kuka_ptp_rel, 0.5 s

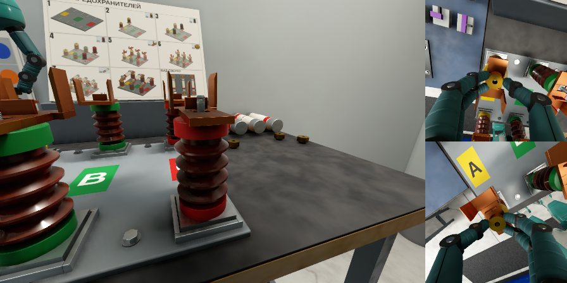R joints 131 12 -70 78 -78 96 44, 375 183 149, 1 -1 -100, -62 -78 0, 21, tips 0 -19 146, 12 19 146, -12 18 147. L joints 124 48 -82 64 -76 95 -48, 621 135 152, -1 0 -100, -2 -100 0, 21, tips 0 19 146, 12 -19 147, -12 -19 147. Torso joints 391. Base. Camera 179 -43 141, 85 -44 -29, -46 -89 0

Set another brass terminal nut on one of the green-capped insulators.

R: PTP_REL {A1 2.37, A2 6.76, A3 3.59, A4 3.04, A5 3.82, A6 4.67, A7 -1.34}
R: GRIP(32.4)
R: SET_thumb({thumb_x 0.0, thumb_y -5.3, thumb_z 0.1})
R: SET_index({index_x 0.0, index_y 4.5, index_z 0.1})
R: SET_middle({middle_x 0.0, middle_y 4.6, middle_z 0.1})
L: PTP_REL {A1 -1.85, A2 -0.42, A3 3.74, A4 -0.19, A5 -2.60, A6 2.08, A7 -50.23}
L: GRIP(3.9)
L: SET_thumb({thumb_x 0.0, thumb_y -5.9, thumb_z -3.3})
L: SET_index({index_x 0.0, index_y 1.6, index_z -2.6})
L: SET_middle({middle_x 0.0, middle_y 5.9, middle_z -2.7})
